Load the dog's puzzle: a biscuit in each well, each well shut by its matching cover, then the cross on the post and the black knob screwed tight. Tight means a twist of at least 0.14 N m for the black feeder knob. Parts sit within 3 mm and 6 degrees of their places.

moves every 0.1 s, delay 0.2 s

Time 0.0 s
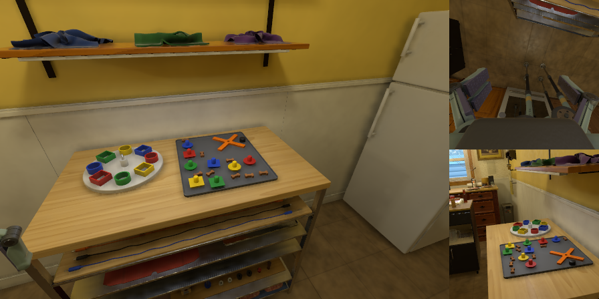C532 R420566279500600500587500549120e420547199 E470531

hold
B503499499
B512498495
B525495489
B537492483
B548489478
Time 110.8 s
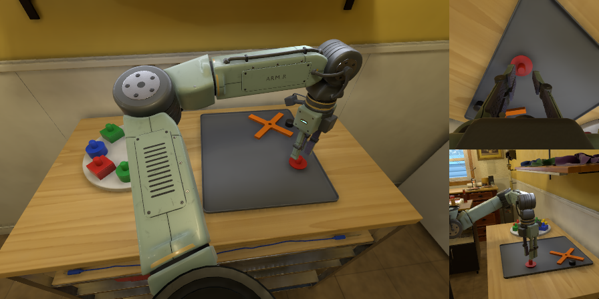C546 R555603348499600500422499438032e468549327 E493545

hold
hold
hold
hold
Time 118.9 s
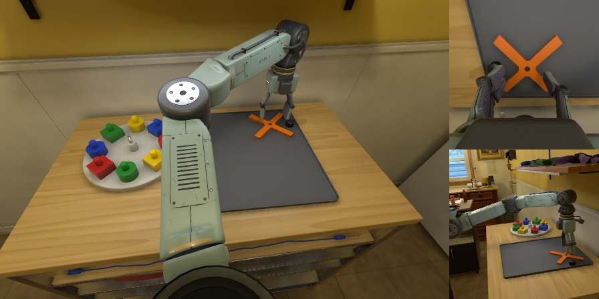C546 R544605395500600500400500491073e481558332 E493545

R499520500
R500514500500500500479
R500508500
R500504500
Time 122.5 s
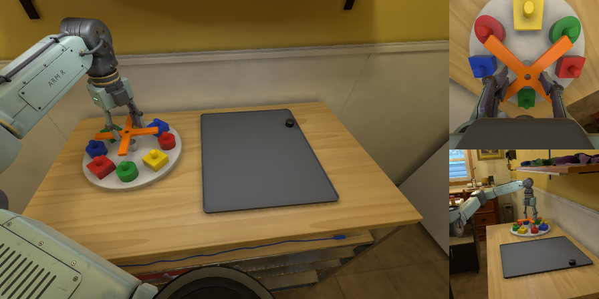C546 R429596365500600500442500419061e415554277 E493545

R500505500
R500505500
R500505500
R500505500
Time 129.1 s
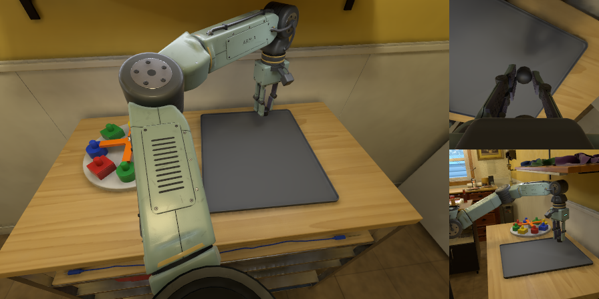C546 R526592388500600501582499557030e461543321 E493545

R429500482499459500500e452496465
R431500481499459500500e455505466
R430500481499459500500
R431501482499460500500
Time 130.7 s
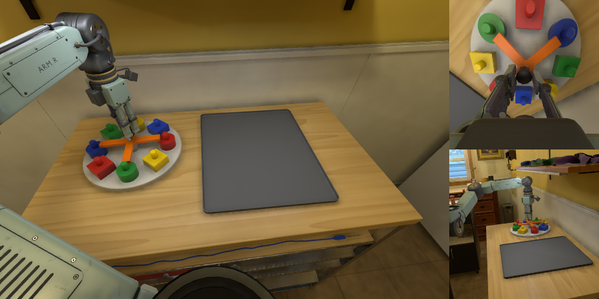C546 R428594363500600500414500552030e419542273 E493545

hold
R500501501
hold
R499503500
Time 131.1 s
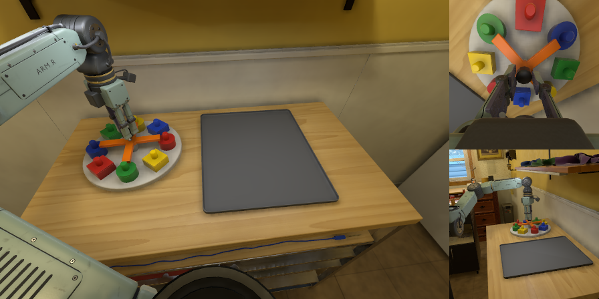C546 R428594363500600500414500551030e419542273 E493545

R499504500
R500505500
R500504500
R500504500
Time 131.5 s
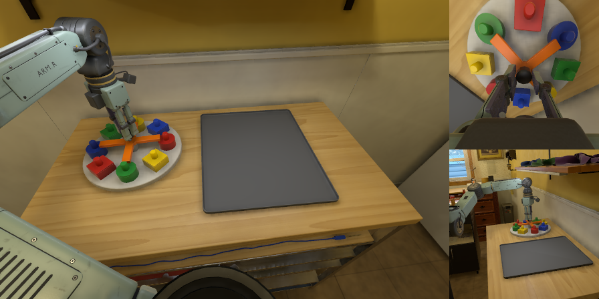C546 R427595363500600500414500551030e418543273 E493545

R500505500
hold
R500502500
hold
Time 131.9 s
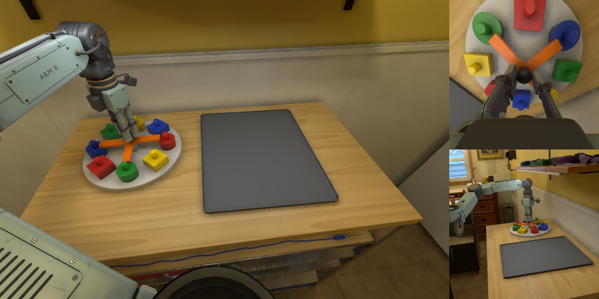C546 R427597363500600500414500551030e418544274 E493545

hold
R500500500500511500500
R500501500500524500500
R500501500500540500500e497508500
R500501500500550500500
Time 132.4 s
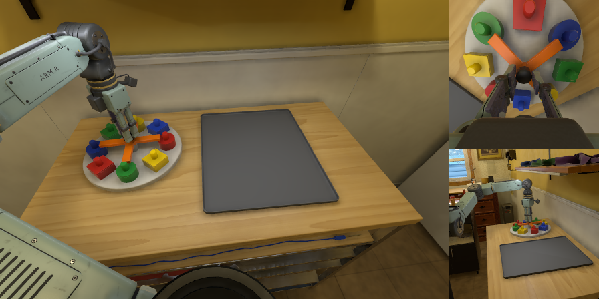C546 R427597363500600500420500559030e417545274 E493545

R500501501500556500500e497511503
R500501501500557500500
R500501501500557500500e497511503
R500501501500557500500
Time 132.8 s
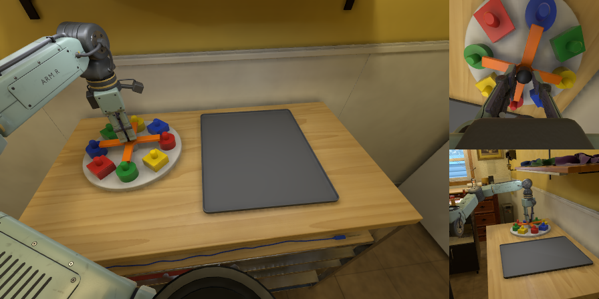C546 R427597363500600500477500597030e416549275 E493545

R500501501500556500500e497511502
R500501501500556500500
R500501501500557500500e498509503
R500501501500557500500
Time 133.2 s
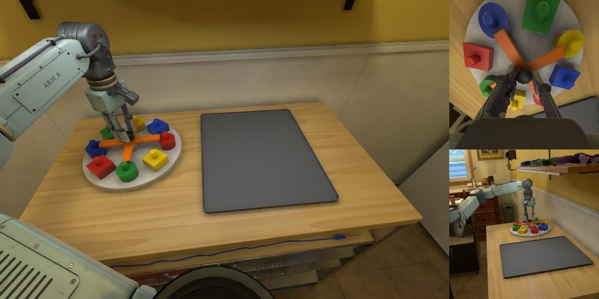C546 R427597363500600500554500584030e415554276 E493545

R500501501500557500500e499508502
R500501501500557500500
R500501500500557500500e501496499
R500501500500556500500e501493498
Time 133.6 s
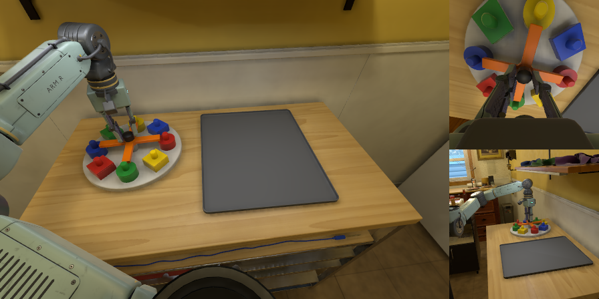C546 R427597364500600500596500530030e414557277 E493545

R500501500500557500500
R500501500500557500500e499506503
R500501500500558500500e500499499
R500501500500556500500e501494498
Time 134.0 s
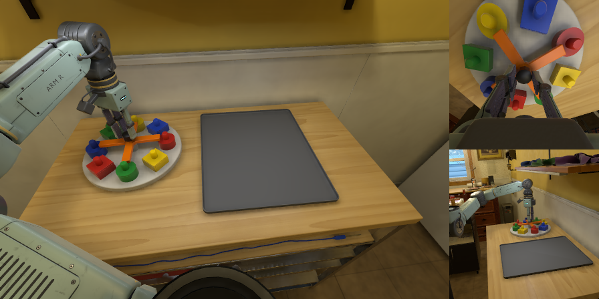C546 R428597363500600500582500443030e414557277 E493545

R500501500500556500500e500499499
R500501500500557500500
R500501500500556500500e500499501
R500501500500556500500e501493498
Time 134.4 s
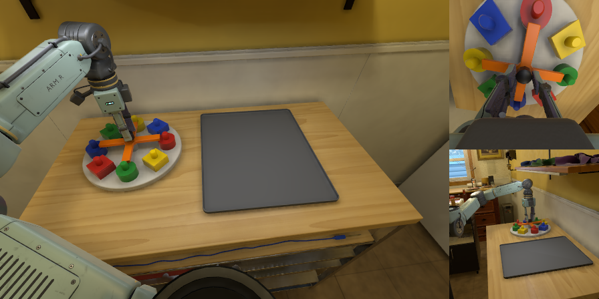C546 R428597363500600500515500401030e414557277 E493545

R500501500500556500500
R500501500500556500500e499505502
R500501500500558500500
R500501500500555500500e499506502
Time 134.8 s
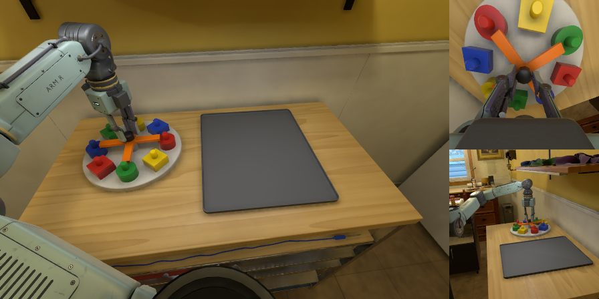C546 R428597363500600500440500420030e414557276 E493545

R500501500500545500500
R500501500500533500511
R500501500499519500500
R500500500499506500500
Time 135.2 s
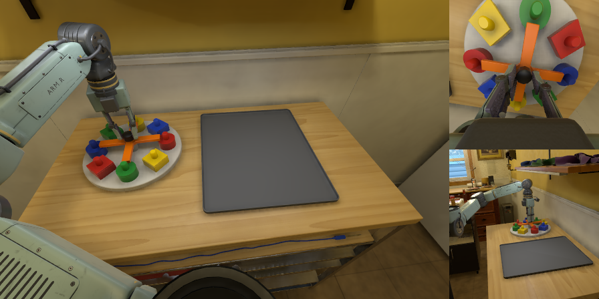C546 R428597363500600501402500478030e414559277 E493545

R500500500500489500500
R500500500500474500500e500496497
R500500500500457500500e501492497
R500499500500445500500
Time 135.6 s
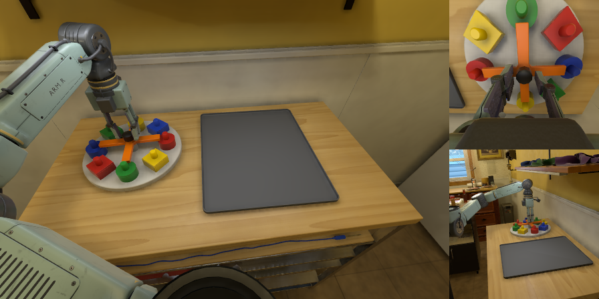C546 R428597363500600500402500478041e414559277 E493545

R500499500500440500500e502490498
R500500501500438500500
R500500500500438500500e502489497
R500500500500439500500
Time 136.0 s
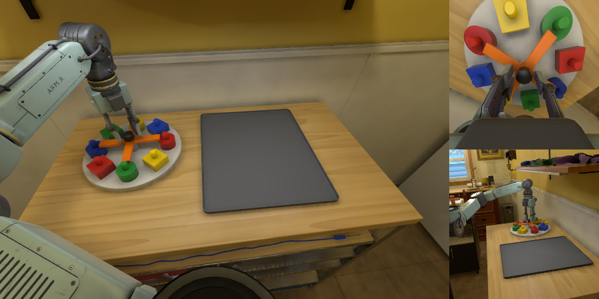C546 R428597363500600500445500417041e415556276 E493545

R500500500500438500500e503487497
R500500501500439500500
R500500500500439500500e503488497
R500500500500438500500
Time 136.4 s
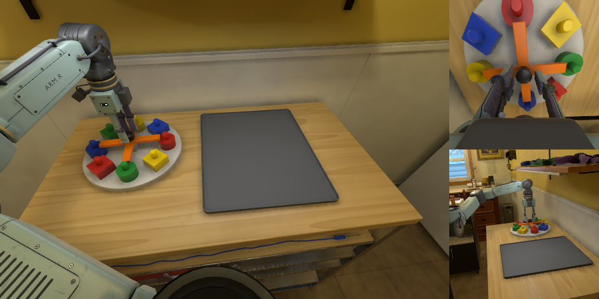C546 R428597363500600500528500404041e416551275 E493545

R500500500500439501500e504486497
R500500500500438500500
R500499500500439500500e501497498
R499500500500437500500
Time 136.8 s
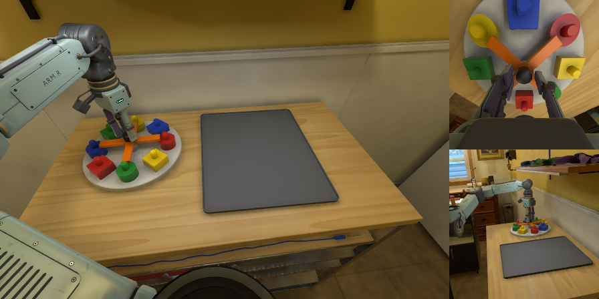C546 R428598363500600500591500459041e417546274 E493545

R500500501500438500500
R500500500500440500500e500500501
R500500500500439500500
R500501500500439500500e500500500
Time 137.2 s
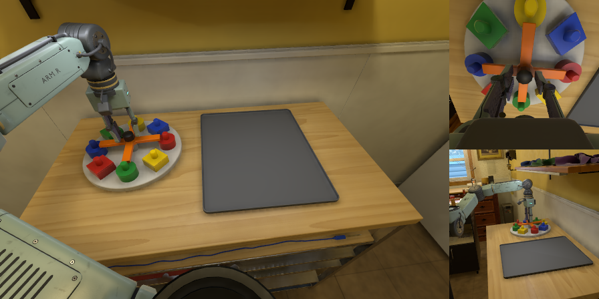C546 R428597363500600500589500545041e417546274 E493545

R500500500500438500500e500500500
R500500500500438500500
R500500500500439500500e499503500
R500500500500439501500
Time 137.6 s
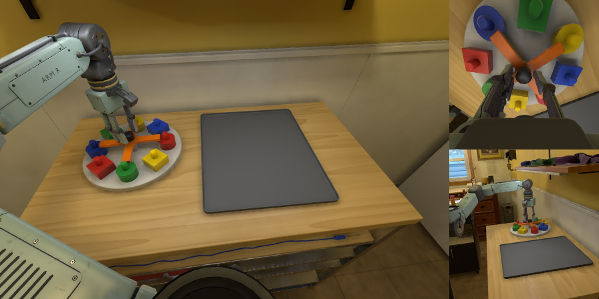C546 R428597363500600500523500597041e417546274 E493545

R500500500500438500500
R500499500500440500500
R500500500500450500500
R500500500500463500480e500500500
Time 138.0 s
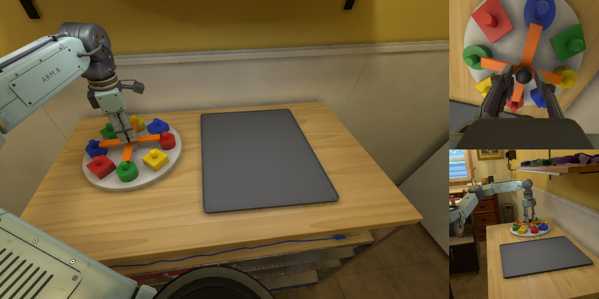C546 R428597363500600500442500581041e418544274 E493545

R500500500500480500500
R500500500500494500500
R500500500
hold
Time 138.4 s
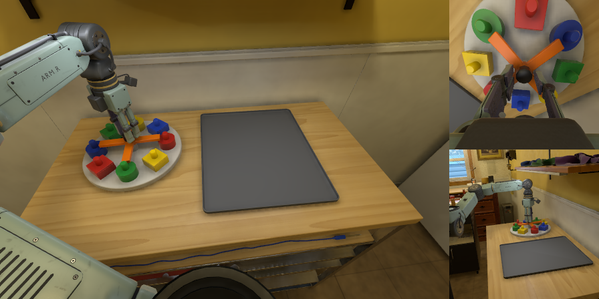C546 R428597363500600500412500548034e418544274 E493545

hold
hold
hold
R500500500500511500500
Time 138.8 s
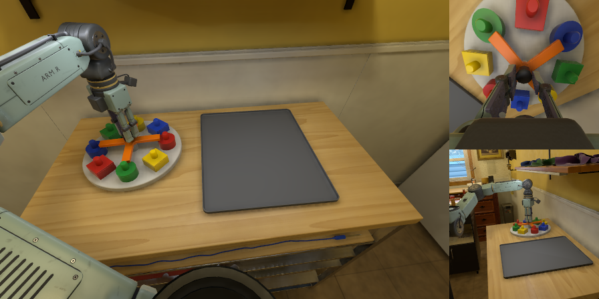C546 R428597363500600500413500549030e418544274 E493545

R500500500500524500500
R500500500500540500500
R500500500500550500500
R500500500500556500500e496511501
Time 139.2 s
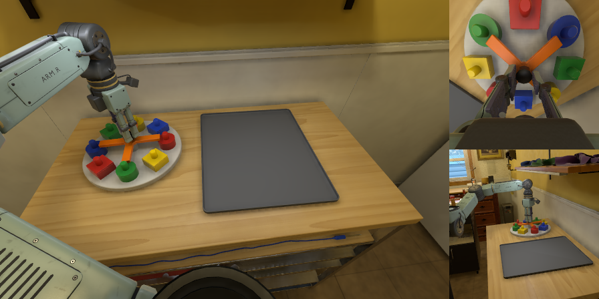C546 R428597363500600500425500567030e417547274 E493545

R500500500500557500500
R500500500500558500500e497510501
R500500500500557500500
R500500500500557500500e498509501
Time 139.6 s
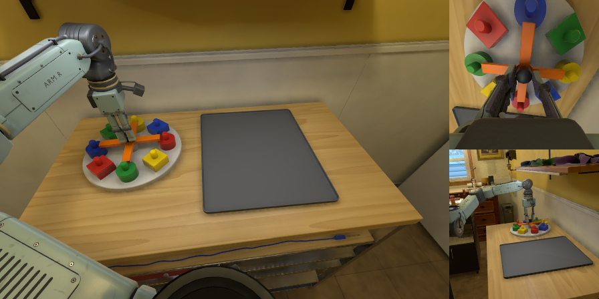C546 R428598363500600500484500599030e416551275 E493545

R499500500500557500500
R499500500500557500500e498508502
R499500500500557500500
R500500501500556500500e499505500
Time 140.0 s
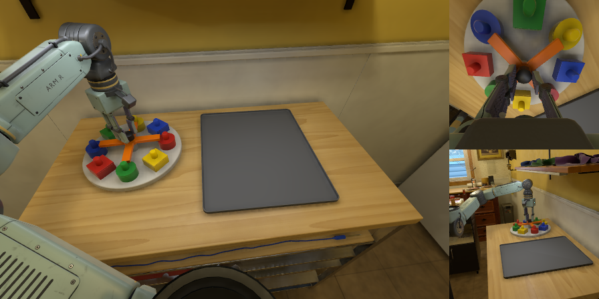C546 R428597363500600500569500573030e414556276 E493545

R500500501500557500500e502493499
R499500501500557500500
R499500501500558500500e500502501
R500500501500557500500e499504501
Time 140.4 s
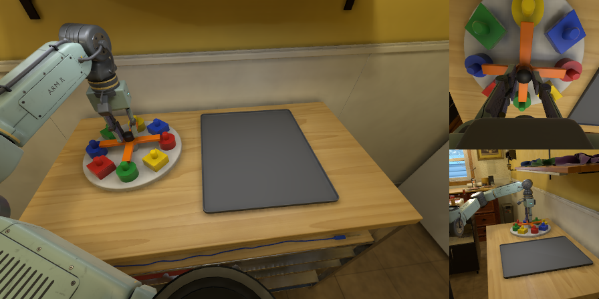C546 R428597363500600500600500502030e414556276 E493545

R500500501500558500500e501494499
R500500501500558500500e501495499
R500500501500557500500
R500500501500557500500e499507503
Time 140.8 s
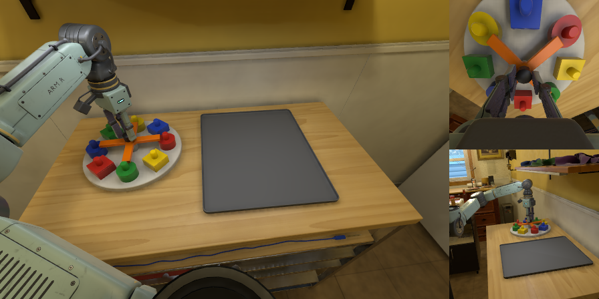C546 R428598363500600500570500428030e414556276 E493545

R500500501500557500500e501495500
R500500501500557500500e502491500
R500500501500557500500
R500500501499557500500e499508502
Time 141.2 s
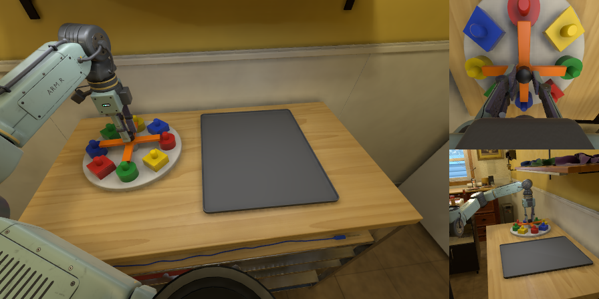C546 R427598363500600500496500400030e414556276 E493545

R501500501499558500500e501499501
R501500501500557500500e502492499
R501500500500555500500
R500500500500546500500e499504501
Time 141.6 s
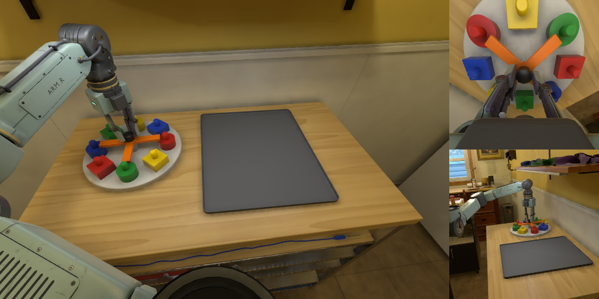C546 R427598363500600500425500434030e414556276 E493545

R500500500500534500511
R500500500500520500500
R500500500500506500500
R500500500500489500500e501496500
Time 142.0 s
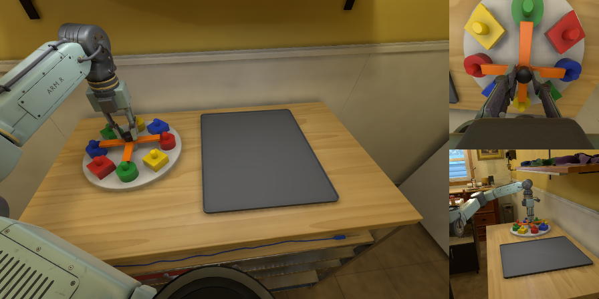C546 R427598363500600500401500486031e414558276 E493545

R500500500500474500500
R500500500500457500500e502491499
R500500500500446500500
R500499500500439500500e502490498
